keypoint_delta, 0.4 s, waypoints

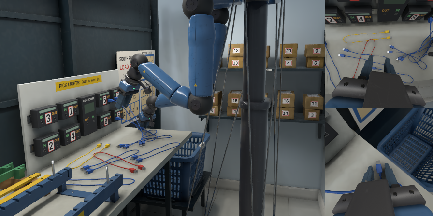R -136 472 1889, -34 76 55, 85 0 53, 34. L -191 251 1417, -41 87 28, 57 0 82, 34. Base. Camera 495, 0 19 98, 100 3 0

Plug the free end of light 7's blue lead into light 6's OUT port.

R500500500529500517471500482 L501500500 B500500500
